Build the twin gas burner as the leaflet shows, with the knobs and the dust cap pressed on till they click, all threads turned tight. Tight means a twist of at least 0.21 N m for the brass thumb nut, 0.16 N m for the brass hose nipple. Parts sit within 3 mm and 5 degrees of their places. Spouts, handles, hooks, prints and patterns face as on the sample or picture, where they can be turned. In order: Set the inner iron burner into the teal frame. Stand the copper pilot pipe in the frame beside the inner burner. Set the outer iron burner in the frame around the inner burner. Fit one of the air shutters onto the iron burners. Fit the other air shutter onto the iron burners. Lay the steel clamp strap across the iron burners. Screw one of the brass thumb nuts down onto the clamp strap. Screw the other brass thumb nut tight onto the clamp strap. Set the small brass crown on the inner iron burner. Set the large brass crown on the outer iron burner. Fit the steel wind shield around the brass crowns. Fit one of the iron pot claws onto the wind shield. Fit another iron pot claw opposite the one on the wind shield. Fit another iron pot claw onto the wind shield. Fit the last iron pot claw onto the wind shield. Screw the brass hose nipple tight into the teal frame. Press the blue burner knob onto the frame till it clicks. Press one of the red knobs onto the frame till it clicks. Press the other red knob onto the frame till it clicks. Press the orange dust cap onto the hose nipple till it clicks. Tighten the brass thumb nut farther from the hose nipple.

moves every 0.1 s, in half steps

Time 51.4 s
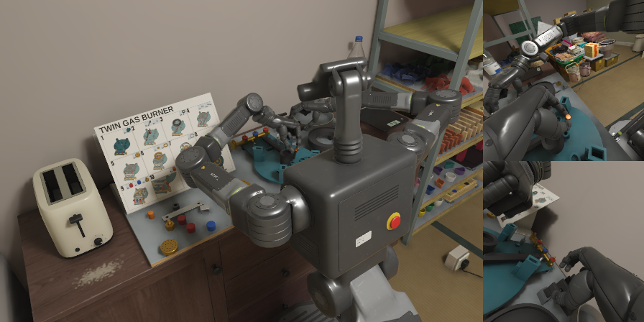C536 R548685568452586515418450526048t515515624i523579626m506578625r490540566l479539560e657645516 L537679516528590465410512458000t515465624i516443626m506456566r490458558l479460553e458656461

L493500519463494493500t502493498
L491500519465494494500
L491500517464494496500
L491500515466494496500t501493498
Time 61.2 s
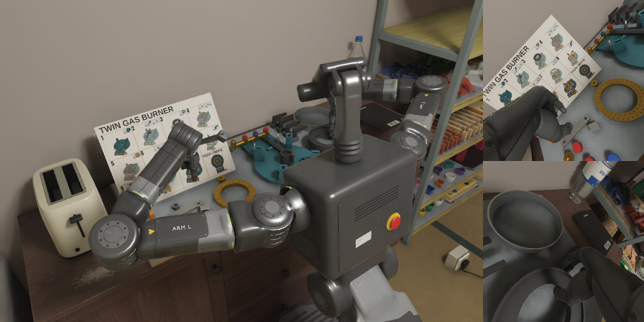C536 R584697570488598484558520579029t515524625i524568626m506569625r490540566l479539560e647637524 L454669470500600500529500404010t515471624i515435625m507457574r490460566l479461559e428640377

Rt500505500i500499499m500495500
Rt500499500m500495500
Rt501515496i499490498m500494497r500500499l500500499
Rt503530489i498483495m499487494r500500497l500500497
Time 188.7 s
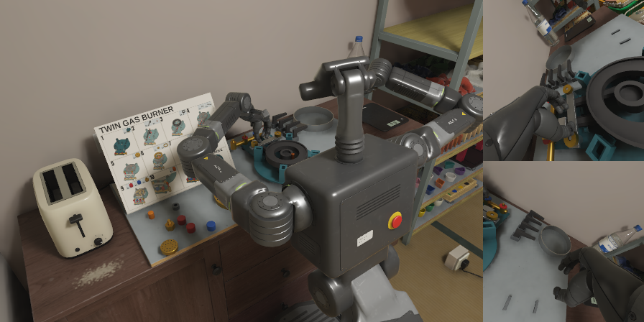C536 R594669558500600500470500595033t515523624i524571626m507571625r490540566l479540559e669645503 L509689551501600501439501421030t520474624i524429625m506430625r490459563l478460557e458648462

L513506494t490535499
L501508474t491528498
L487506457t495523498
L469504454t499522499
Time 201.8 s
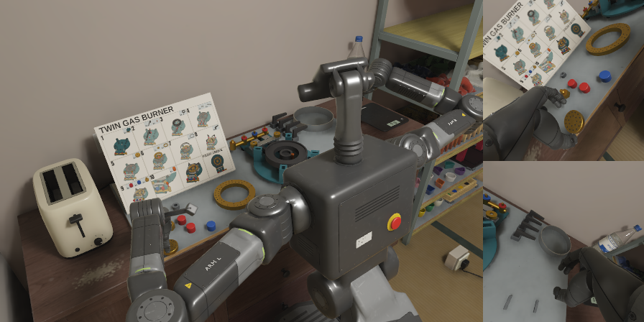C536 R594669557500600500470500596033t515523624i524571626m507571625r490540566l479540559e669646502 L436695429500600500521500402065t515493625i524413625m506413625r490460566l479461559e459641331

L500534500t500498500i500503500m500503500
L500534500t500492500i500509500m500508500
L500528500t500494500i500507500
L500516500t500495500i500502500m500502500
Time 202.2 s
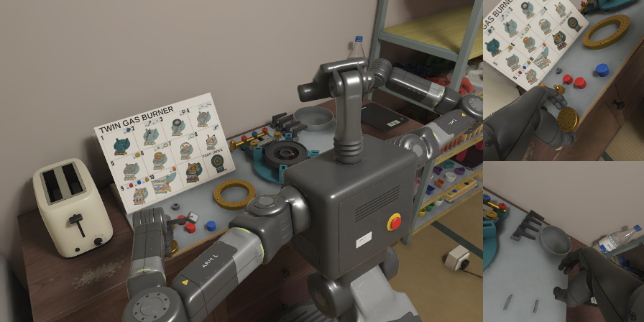C536 R594669557500600500470500596033t515523624i524571626m507571625r490540566l479540559e669646502 L436702429500600500521500402053t515488625i524420625m506420625r490460566l479461559e458640331

Lt500500499i500502500m500502500
L500500502t500496500i500504500m500505500
L500500502t500496500m500505500
Lt500499500i500501500m500501500
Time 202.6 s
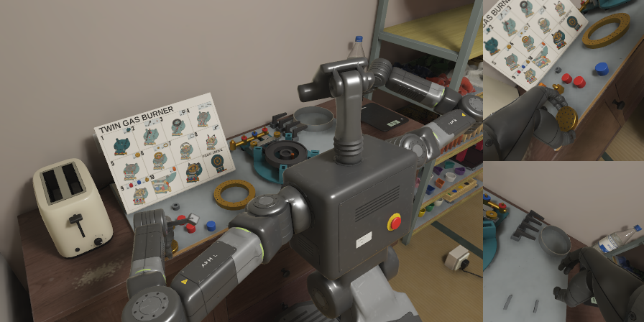C536 R594669557500600500470500596033t515523624i524571626m507571625r490540566l479540559e669646502 L436703429500600500521500402047t515485624i524423625m506423626r490460566l479461559e458640332

L500498500t500493499i499503500m500502499r500500499l500500499
L500484500t501486498i499506499m500506498r500500497l500500497
L500470500t501483498i499508499m500508498l501500497
L500462502r500500497e505508495
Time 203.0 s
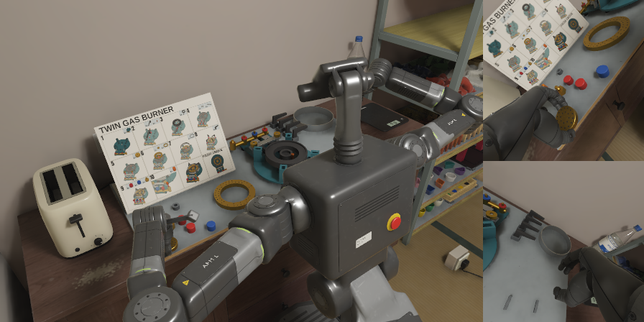C536 R594669557500600500470500596033t515523624i524571626m507571625r490540566l479540559e669646502 L436699429500600500521500402045t515483624i523424625m506424625r490460563l479461557e458640331

L500464502t501483497i499510498m500509498r500500497l501499498
L500476502l501500498
Lr500500497l500500498
Lt500483497l500500498
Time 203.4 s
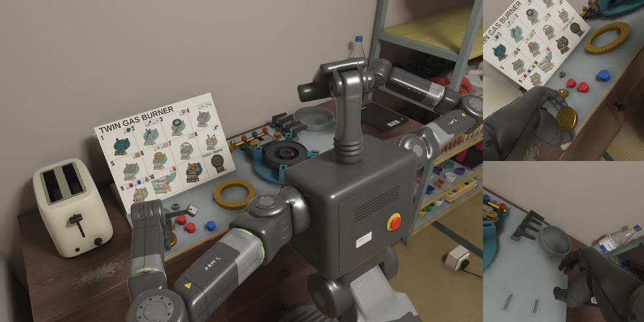C536 R594669557500600500470500596033t515523624i524571626m507571625r490540566l479540559e669646502 L436695429500600500521500402044t515484624i523424625m506424625r490460559l479460554e459641331

Lr500499497l500500498
hold
L500488502t501484497i500509499m500508498l500499498
L501470504i500508499r499499499
L517456521500502500500
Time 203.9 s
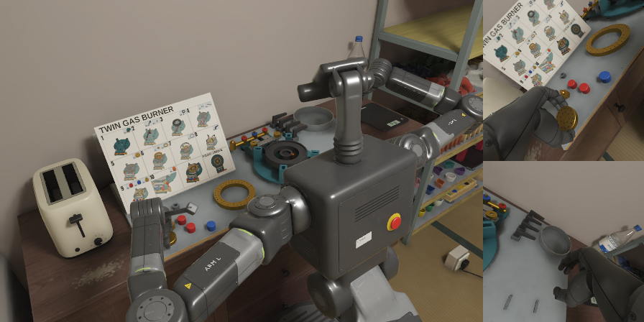C536 R594669557500600500470500596033t515523624i524571626m507571625r490540566l479540559e669646502 L436693430500600500521500402044t515484624i524424625m506424625r490459557l479459552e459641331

L539456545500506500500t501485498r500499499l500499499
L557464569500508500500m500507499r500499499
L567476581500510500500
L573484584500510500500t501486498i499507499
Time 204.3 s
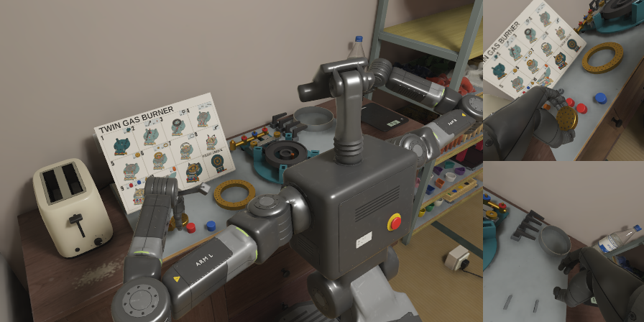C536 R594669557500600500470500596033t515523624i524571626m507571625r490540566l479540559e669646502 L447686442500600500516500401044t515484624i524424625m507424626r490458556l478459551e448642340

L573488584500510500500t501487498m500506498
L573486584500510500500t501489498i499506499r500499500
L573486584500510500500m500505499
L573486582502510500500e446516635
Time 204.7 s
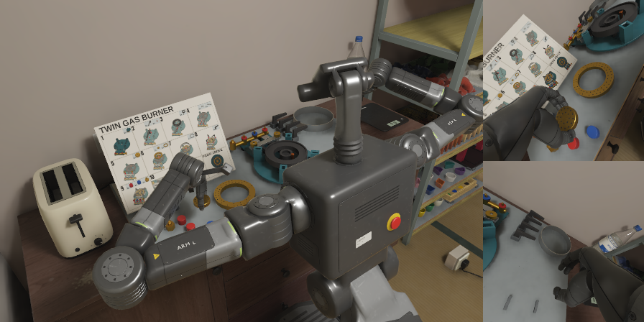C536 R594669557500600500470500596033t515523624i524571626m507571625r490540566l479540559e669646502 L461683459500600499509499400045t515484624i524424625m507424625r490457556l478458551e432647364

L575488580502510498500t501485498i499507499m499507498e461510641
L576488578500508500500t501483498i499508499m499508498e471504643
L578490577500508500500t501483497i499509499e486502648
L578488577502508500500m500508498e501498644
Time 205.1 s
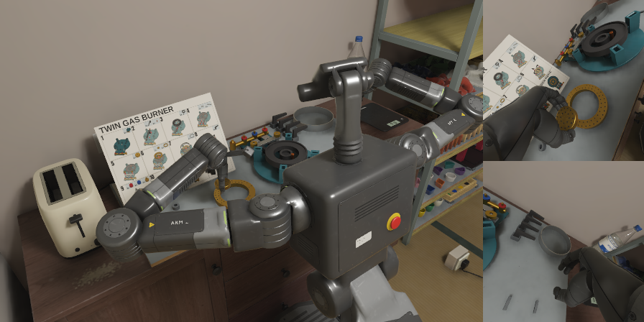C536 R594669558500600500470500596033t515523624i524571626m507571625r490540566l479540559e669645502 L477681476500600500503500400044t515484624i524424625m506424625r490457556l478458551e426649394

L580490575500508500500t501485498i499508499m500507498e510500640
L581490573500508500500t501487498i499507499m500506499e523496634
L581488573502508500500t500489499i499506499e533492626
L581488573502506498500t500490499m501505499e544490619
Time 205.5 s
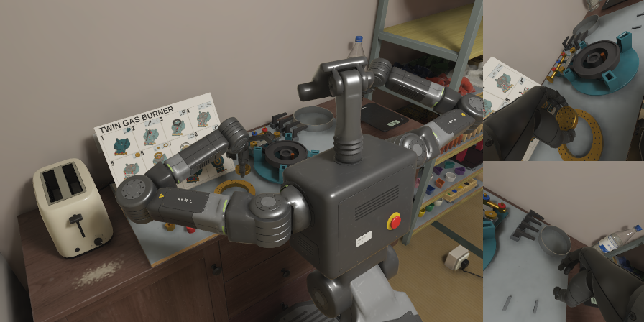C536 R594669558500600500470500596033t515523624i524571626m507571625r490540566l479540559e669645502 L493680492500600499497499400044t515484624i524424625m506424626r490457556l478458551e430648422

L581490573502506498500e550490610
L579490571500506500500t500490499i499505500
L579490571502508500500
L579488571502508500500i499505499
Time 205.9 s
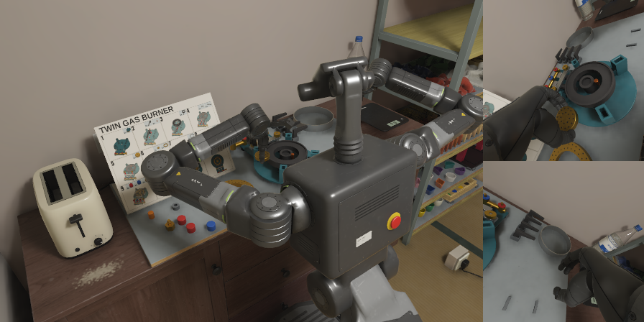C536 R594670558500600500470500596033t515523624i524571626m507571625r490540566l479540559e669645502 L510678508500600499492499400045t515484625i524424626m507424626r490457556l478458551e441646444

L579490571502506500500t500491499m500504499
L577496568502506500500t500492499i500504499m500503499l500500501
L576508566502506498500t501491499m500504499r500501501e570496563
L556520550502506498500t501488498i499506499m500505498
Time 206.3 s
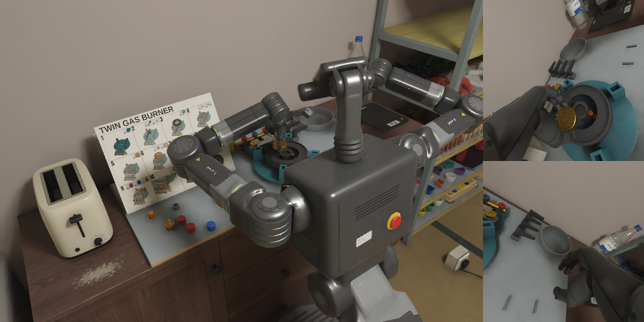C536 R594670558500600500470500596033t515523624i524571626m507571625r490540566l479540559e669645502 L526678523500600499488499401045t515485625i524424625m507424626r490457556l478458551e455645460

L530532528t501486498m500506498
L509532508i499507499r500499499
Lt501486498m500507499l501500499
hold
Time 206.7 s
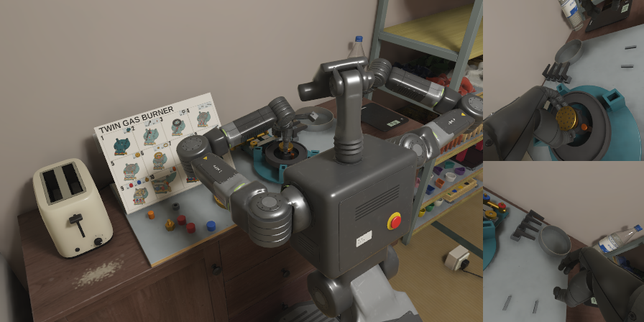C536 R594669558500600500470500596033t515523624i524571626m507571625r490540566l479540559e669645502 L530684527500600500486500401044t515484624i524424625m507424625r490457556l478459551e459648462

hold
Lm500506498
Lt501488498
Li499506499
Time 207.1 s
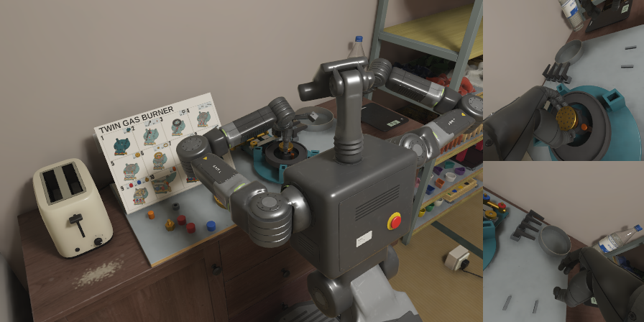C536 R594669558500600500470500596033t515523624i524571626m507571625r490540566l479540559e669645502 L530684527500600500486500401044t516484624i524424625m507425625r490457556l478459551e459648462

L499498496t500489498m500505499
L499496492t500488498
Lt500486498i499507499m500506499
Lt501485498
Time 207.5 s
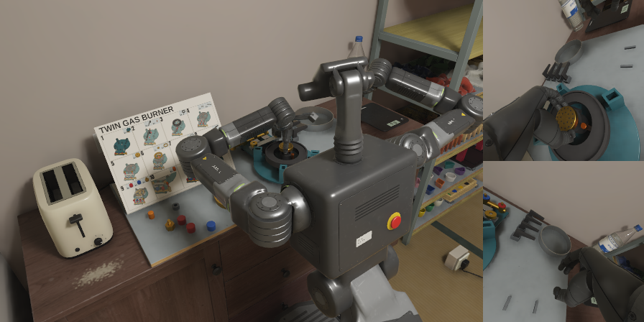C536 R594669558500600500470500596033t515523624i524571626m507571625r490540566l479540559e669645502 L530684526500600500486500401045t515484624i524424625m507424625r490457556l478459551e458648462

hold
Lt501486498
Lt501488498
L500502498i499506499
L500512498t501489499m500505499
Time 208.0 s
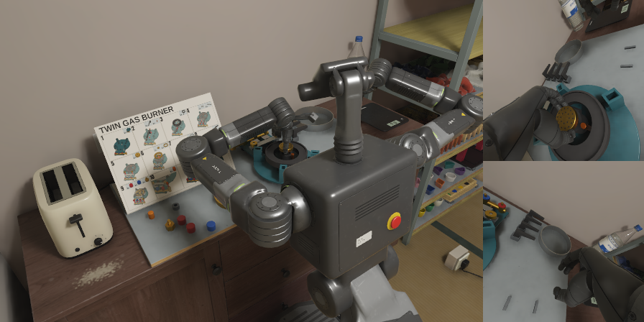C536 R594669558500600500470500596033t515523624i524571626m507571625r490540566l479540559e669645502 L530684527500600500486500401045t516484624i524424625m507424626r490457556l478459551e458648462

L501520496
L501522496
L499516496t500488498
L498506498
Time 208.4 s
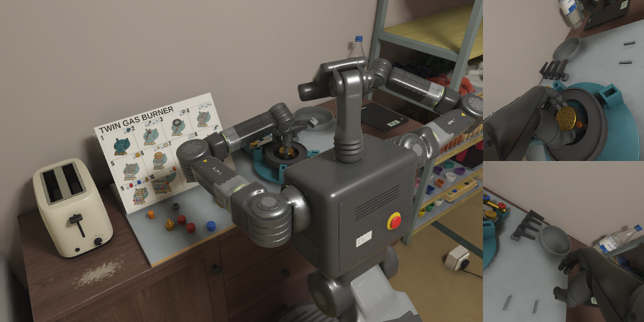C536 R594669558500600500470500596033t515523624i524571626m507571625r490540566l479540559e669645502 L531689526500600500486500401045t515484624i524424625m507424626r490457556l478459551e458650462

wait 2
Lt501491499i499504499m500504499
L500498498498502500500t500498500i500501500m500501500
Lt500501500i500499500m500499500
L498496498t500501500i500499500m500499500
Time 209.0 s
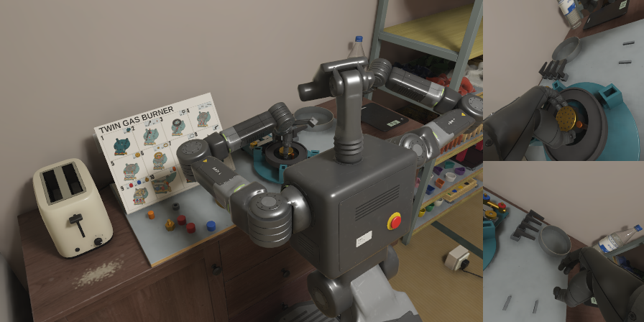C536 R594669558500600500470500596033t515523624i524571626m507571625r490540566l479540559e669645502 L531689526500600499485500401047t515485624i524423625m506424626r490457556l478459551e458650462

L498484498t500502500i500498500m500498500
L498472498502498500500t500502500i500497500m500497500
L501464496t500505500i500494500m500493500r500501502l500501501
L501466496t500503500m500495500r500502503l500501503
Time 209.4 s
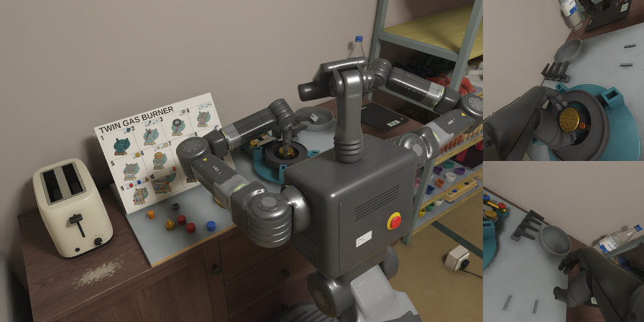C536 R594669558500600500470500596033t515523624i524571626m507571625r490540566l479540559e669645502 L531684526500600500486500401054t515488624i524420625m507419626r490457557l478459551e459648462

L500476498r500503504l500502506
L498490498r500501506
Lr500501505
Lr500500504l500500503
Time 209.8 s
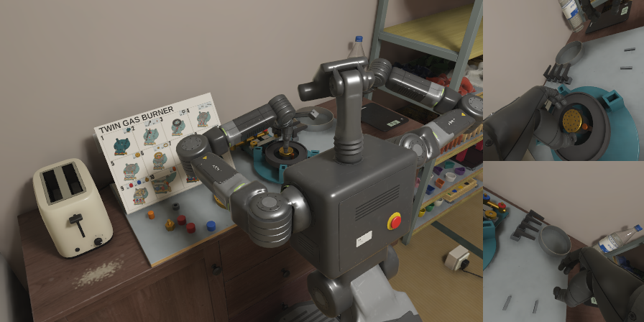C536 R594670558500600500470500596033t515523624i524571626m507571625r490540566l479540559e669645502 L531682526500600500486500401058t515490624i524417625m507417626r490460563l478461557e459647462

Ll501500502
L499488496t500494500i500506500m500506500r500500502l501500502
L495472495t500488500i500511500m500512500
L474468485t500496500i500502500m500502499
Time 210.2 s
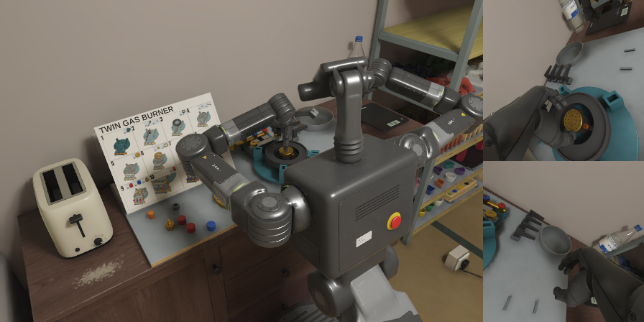C536 R594669558500600500470500596033t515523624i524571626m507571625r490540566l479540559e669645502 L530679526500600500486500401047t515484624i524423625m507423626r490460566l479461559e459646462

L443480468t500491499i499504500m500504499r500500498l500500499e456490464
L417496455t500498500i500505500m500504500r499500500l500500501e433500442
L407508449t500497500i500505500m500505500l500500501
L405514449t500497500m500502500r500500501
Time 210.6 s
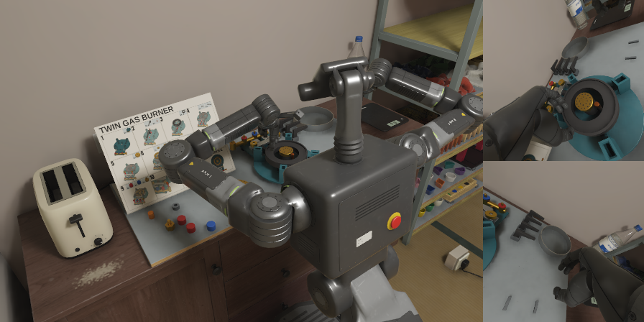C536 R594669558500600500470500596033t515523624i524571626m507571625r490540566l479540559e669645502 L516678519500600501486501401036t515479624i524428625m507428625r490460566l479461560e447646451

L407516449t500489498i499504499m500504499r500500498l500500498
L409514450t500499500i500501500m500501500r501500500l501500500
L408516447r500500501
L411526452t500505501r500500501l500500501e455514409
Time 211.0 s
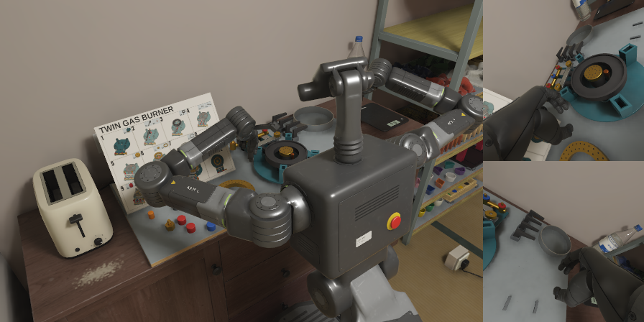C536 R594669558500600500470500596033t515523624i524571626m507571625r490540566l479540559e669645502 L497682508500600501486501401030t515475624i524430625m507430625r490460566l479461559e434650433

L422544458i500499500m500499500
L446554470
L473552483
L491536494
